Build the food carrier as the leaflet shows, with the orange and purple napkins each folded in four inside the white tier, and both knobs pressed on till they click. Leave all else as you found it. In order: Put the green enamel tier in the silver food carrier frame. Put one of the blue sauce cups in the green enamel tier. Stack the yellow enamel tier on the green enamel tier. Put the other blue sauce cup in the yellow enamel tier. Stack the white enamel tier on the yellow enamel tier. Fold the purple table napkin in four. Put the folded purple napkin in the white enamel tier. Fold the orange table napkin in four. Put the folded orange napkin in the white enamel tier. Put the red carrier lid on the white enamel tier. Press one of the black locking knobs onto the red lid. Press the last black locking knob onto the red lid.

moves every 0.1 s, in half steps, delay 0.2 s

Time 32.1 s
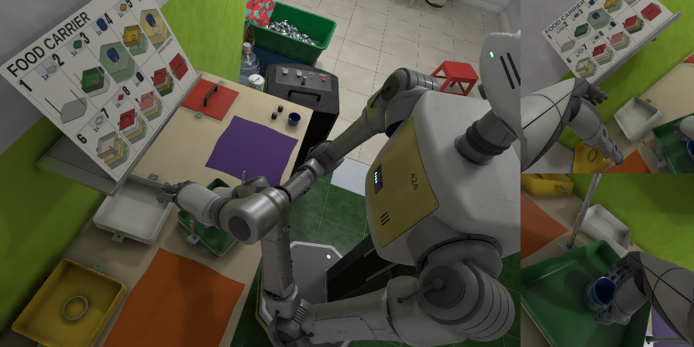C556 R497742361502600500406501534063t512511634i525590636m507590635r488591631e587712406 L479674331473595515583531453104t509510633i525388635m506387635r489387631e548701270

R502464501t499496500i500505500m500505500r500504500 L481520477t501493500i500507500m500508500r500508500e499496449
R501454498 L468532463502500501500t501491500i500509500m500510500r500510500e505498438
R502452497m500502500e470492508 L460540454t502490500i500510500m500511500r500510500
R501460498e470490513 L456542452501498503500t502490500i500510500m500511500r500510500
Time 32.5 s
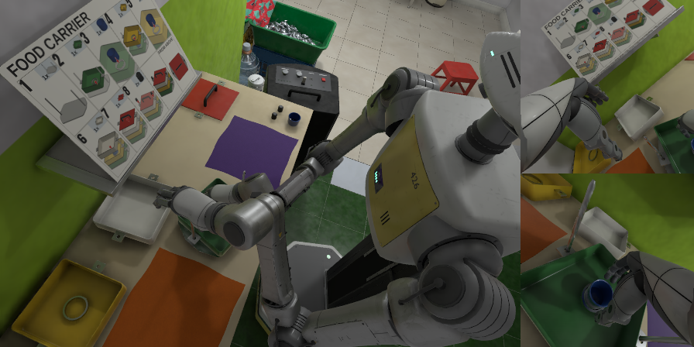C556 R497736361501600500406501534071t512508634i525595636m507595635r488595631e585712405 L475678327473595515583531453091t510503634i525396635m506395635r489395631e548701262

R502472501e481492505 L456544452501498503500t502489500i500510500m500511500r500511500
R502484501 L456546452502500504500t502489500i500511500m500511500r500511500
L455548449t502489500i500511500m500511500r500511500
L455546446501498503500t502489500i500511500m500511500r500511500
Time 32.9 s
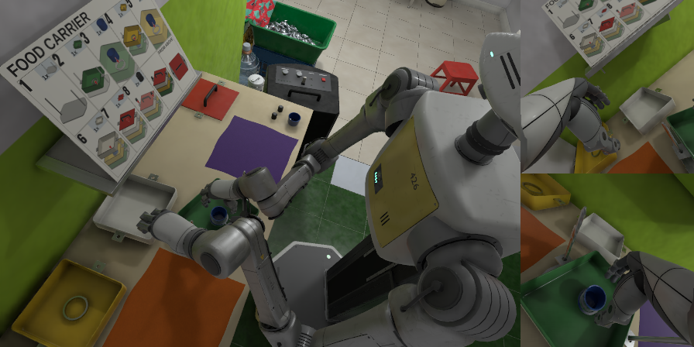C556 R496730361502600500406501534072t511507634i525595636m506595635r488595631e581710407 L464689316472595516583532454065t512490634i525409635m506409635r489408631e553702253

L455546449500498504500t502490500i500511500m500511500r500511500
R502498501 L455546449501498505500t501491501i500511500m500511500r500511500
L455546449t501492501i500505500m500505500r500505500
L455546449501498503500t500498500i500505500m500505500r500505500
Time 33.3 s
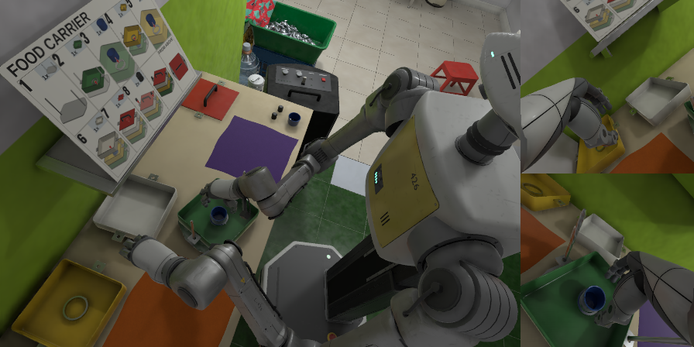C556 R496730361502600500406501534072t511507634i525595636m506595635r488595631e581710407 L453699305470594517582534455038t514477634i525423636m506423635r489422631e556701246

L457546450501498503500t501497500
L457546450502498504500t500496499i500503500m500502500
L454546451t500500499
L456546452500498504500t500499500
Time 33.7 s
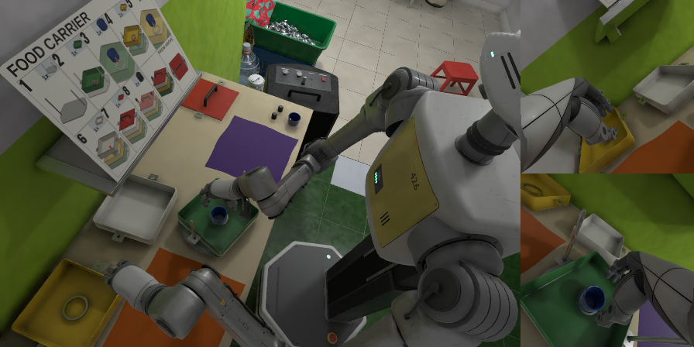C556 R496730361502600500406501534072t511507634i525595636m506595635r488595631e581710407 L443710293468593518582536456028t515472634i525428636m506428635r489427631e556700241

L457548454500498504500
L459548458
L461544464501498503500t500499500
L467540469
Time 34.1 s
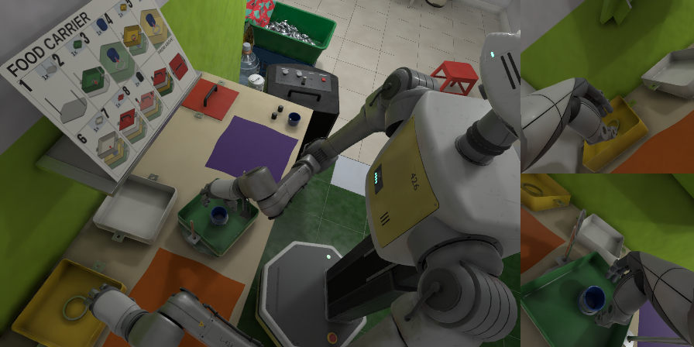C556 R496730361502600500406501534072t511507634i525595636m506595635r488595631e581710407 L433721283467593518582538457027t515471634i525428636m506428635r489427631e553697238

L473534475501500503500
L479524484
L486516488
L492508493499498502500
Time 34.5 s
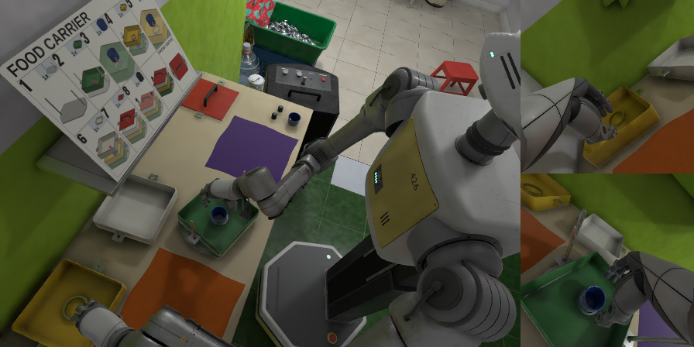C556 R496730361502600500406501534072t511507634i525595636m506595635r488595631e581710407 L426730277465592519582539457027t515471634i525428636m506428635r489427631e549694237

hold
hold
hold
hold
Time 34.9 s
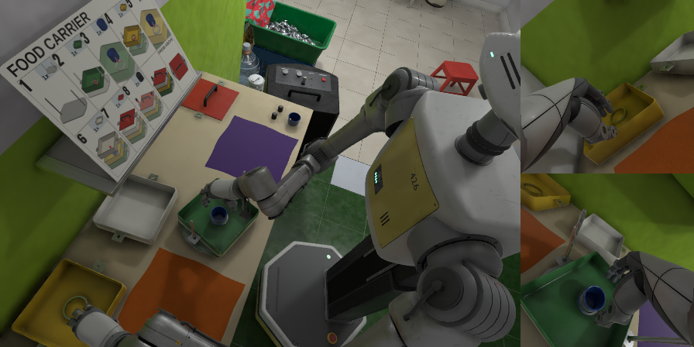C556 R496730361502600500406501534072t511507634i525595636m506595635r488595631e581710407 L425731276465592518582540458027t515471634i525428636m506428635r489427631e548693237

hold
L502496504
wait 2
L505520503
L506542501
L504550500
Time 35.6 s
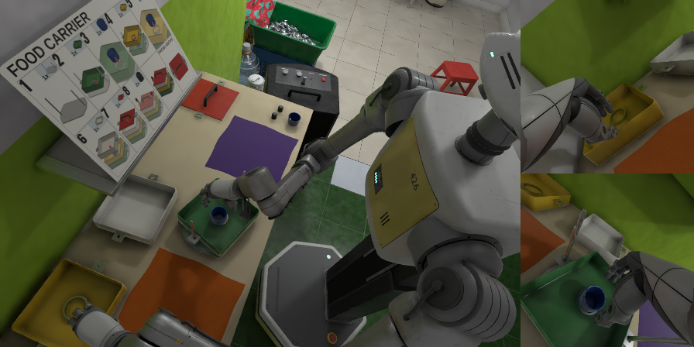C556 R496730361502600500406501534072t511507634i525595636m506595635r488595631e581710407 L425731276465592518582540458027t515471634i525428636m506428635r489427631e548694238

L503550502
L503538502
L503524502
L502510501
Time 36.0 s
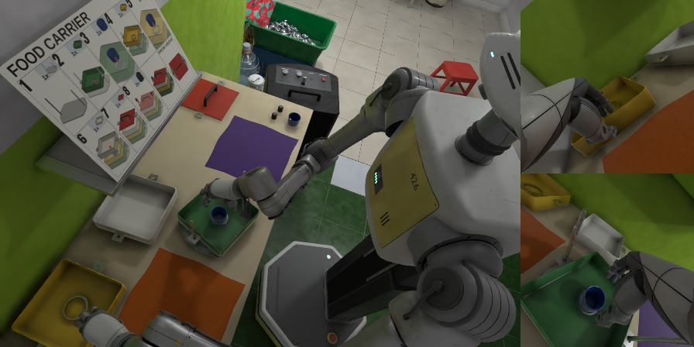C556 R496730361502600500406501534072t511507634i525595636m506595635r488595631e581710407 L425743276465592518582540458027t515471634i525428636m506428635r489427631e548695240

hold
hold
Lt500499500i500502500m500502500r500502500
Lt501495500i500506500m500505500r500505500
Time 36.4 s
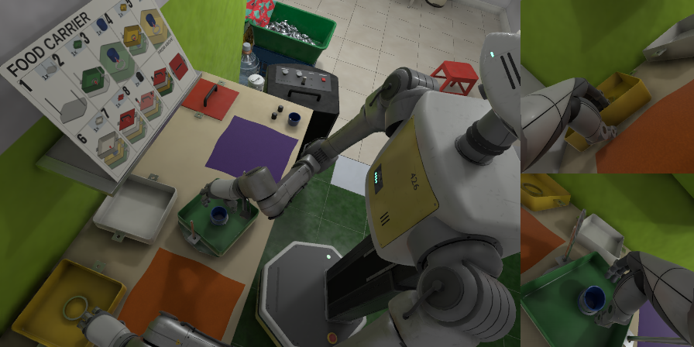C556 R496730361502600500406501534072t511507634i525595636m506595635r488595631e581710407 L425745276465592518582540458027t515471634i525428636m506428635r489427631e548695240

L503498502m500505500r500505500
Lt501496500i500506500m500505500r500505500
Lt501496500i500506500m500505500r500505500
Li500506500m500505500r500505500
Lt501496500i500506500m500505500r500505500
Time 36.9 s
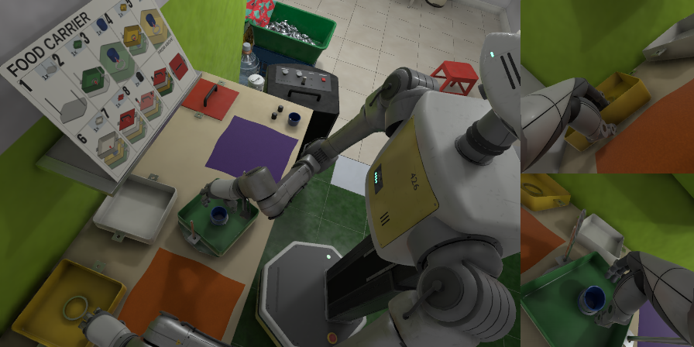C556 R496730361502600500406501534072t511507634i525595636m506595635r488595631e581710407 L425745276465592518582540458014t516465634i525436636m506434635r489434631e548695240

Lt501496501i500506500m500505500r500505500
Li500506500m500505500r500505500
Lt501496500i500502499m500505500r500505500
Lt501490497i498508497m500502499r500506500
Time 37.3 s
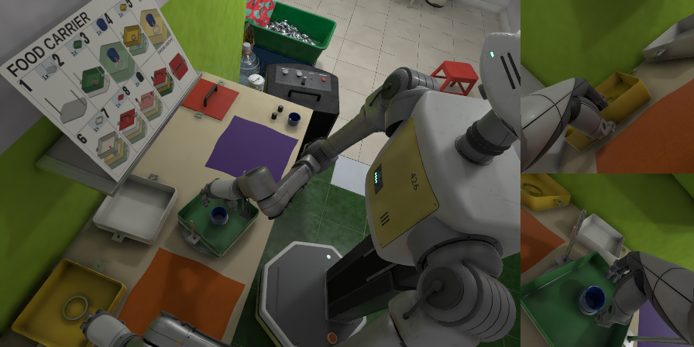C556 R496730361502600500406501534072t511507634i525595636m506595635r488595631e581710407 L425745276465592518582540458005t516462635i525441636m506440636r489439631e548695240

Lt504470487i495520491m500506496r500506500
Lt507453474i494528485m499510493
L502500501501502503500t508448468i495527484m499511493
L501492503t507451470i497526485m499510495r500508496
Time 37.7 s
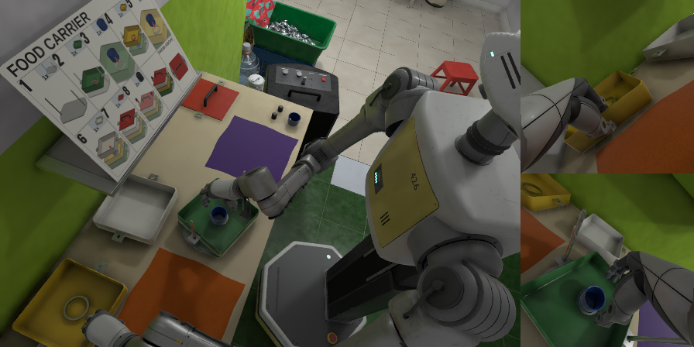C556 R497730361502600500406501534072t511507634i525595636m506595635r488595631e581710407 L425745276465592518582539458000t516462635i521446635m506446633r489446632e548695240

L502472501t507454472m500512494r500511494
L503454502t506455472m501513493r500512494
L503454502t506454472
L503462502t506454472r501508496
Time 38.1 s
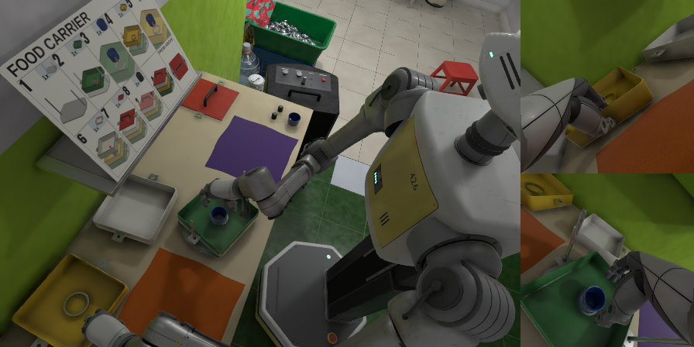C556 R496730361502600500406502534072t511507634i525595636m506595635r488595631e581710407 L425741276465592518581539457000t517458634i524445636m505446633r488447632e548694239

L502476501t506454472r501508496
Lt506454472
Lt506454472
L503494502t506454472
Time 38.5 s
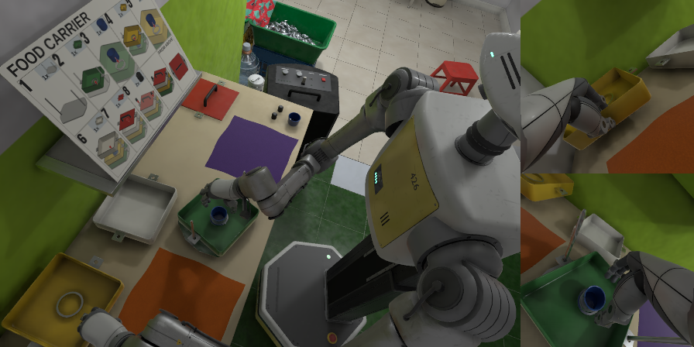C556 R496730361502600500406501534072t511507634i525595636m506595635r488595631e581710407 L425737276465592518581539457000t517458634i524445636m504446633r488447631e548694238

R502496504500498500500 L507490504t505454472
R498480508500490504500 L522476515t505454472
R490462513499482509500 L540460527502502501500t505454472
R486448520497476512500 L559446538500502500500t505454472
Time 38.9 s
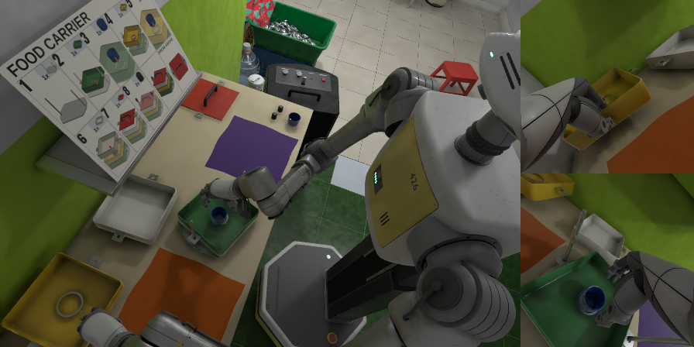C556 R496729361501600500405501532072t511507634i525595636m506595635r488595631e581710409 L426736276465592518582539457000t517458634i524445636m504446633r488447631e550695238

R483438522498470515500 L569434544499502497500t505454472m501512493
R482434524500468516500e477476560 L570428547499502497500t505454472
R480434523500468516500e477472565 L571428545499504497500t505454472
R480434523498468515500 L571430545t504454473
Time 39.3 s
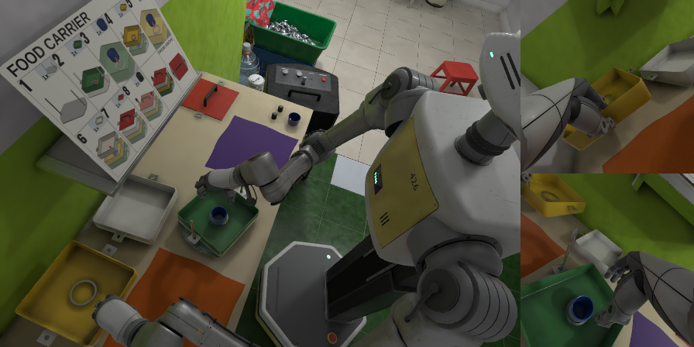C556 R492717365492600499401492513072t511507634i525595636m506595635r488595631e578706420 L439724284467593518582537456000t517458634i524445636m506446633r488447632e558700237

R480432523498468515500 L569430544499504497500t504454473m498511494e516510509
R480434523498468515500 L572428544t504454472m498511493
R480436523498468515500 L571428545500502496500t504455472m498512493
R484442521498472515500 L572432548500504496500t504455473r501509495
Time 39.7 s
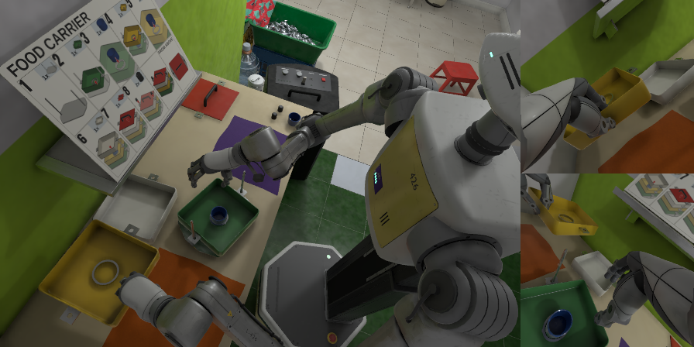C556 R486703369481598496403480488072t511507634i525595636m506595635r488595631e574699433 L454709294470594517582535454000t517458634i524445636m507446634r488447632e563702239

R486454517497478512500 L570436547499504497500t504455473i494527485
R490466513499484509500 L563444543499502497500t504455472
R496478507500490504500 L554454538501502498500t504454472
R499490502499496502500 L540468527501502498500t504455473r500508496
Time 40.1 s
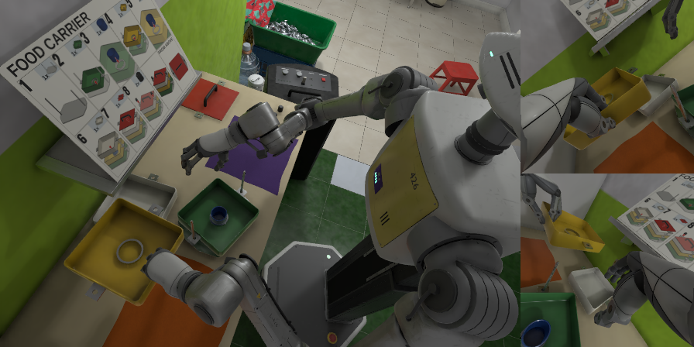C556 R482691374472595490410470468072t511507634i525595636m506595635r488595631e572692443 L470694305473595517582532453000t517458634i524445636m509446633r489447631e563703242

R500496500 L525478517t504455473
L514488508500502500500t504455473
Lt504455473
Lt504455473
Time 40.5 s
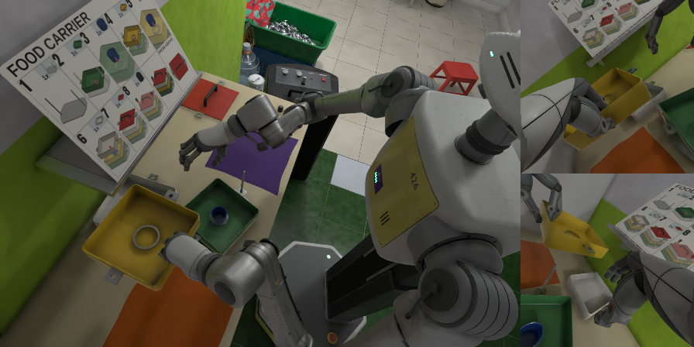C556 R481689374472595489411469467072t511507634i525595636m506595635r488595631e571691444 L476689309475595517582531452000t517458634i524445636m509446633r489447631e561703244

Lt504455473m496513492
Lt504455473
Lt504455473i494526486r500509495
Lt504455473
R504498498 Lt504455473
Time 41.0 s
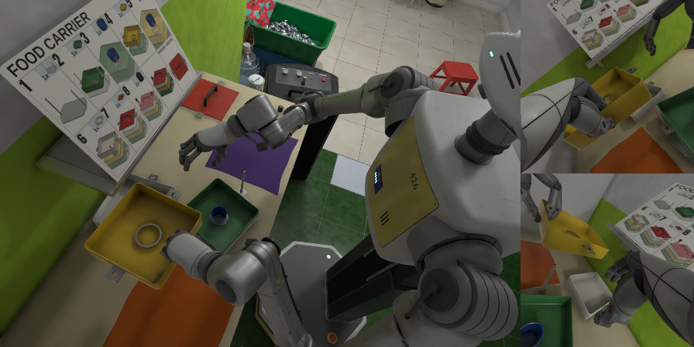C556 R481689374472595489411470467072t511507634i525595636m506595635r488595631e572691444 L476689309475595517582530452000t517458634i525445636m509446633r489447631e561703244

Lt504455473
Lt504455473m496514491
Lt504455473
Lt504455473
Lt504455473 B496499496
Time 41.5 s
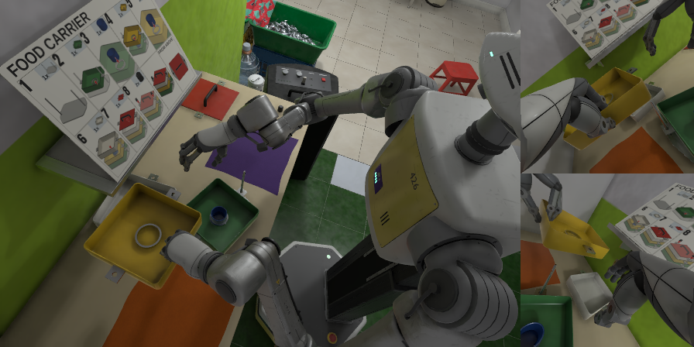C556 R481689374472595489411470467072t511507634i525595636m506595635r488595631e572691444 L476689309475595517582530452000t517458634i525445636m507446633r489447631e561703244

Lt504455473 B485495482
Lt504455473 B471490464
Lt504455473 B459487450
L517490507t504455473 B452485443
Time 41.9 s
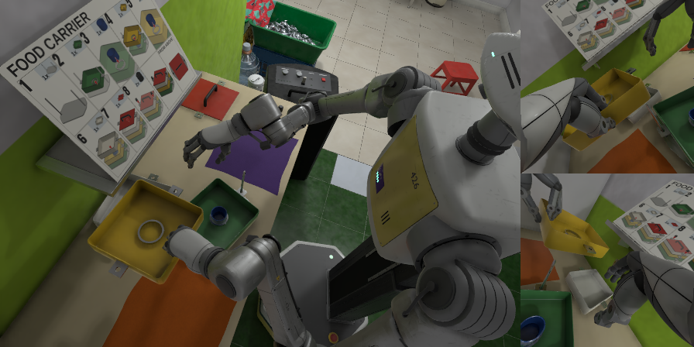C556 R489690382472596491409470472072t511507634i525595636m506595635r488595631e585691449 L480690318477595519580530447000t517458634i525445636m507446633r489448631e563703249

Lt504455473 B452485442
Lt504455473 B458486448
L490502494t503455473 B469490461
Lt503455473 B484495479
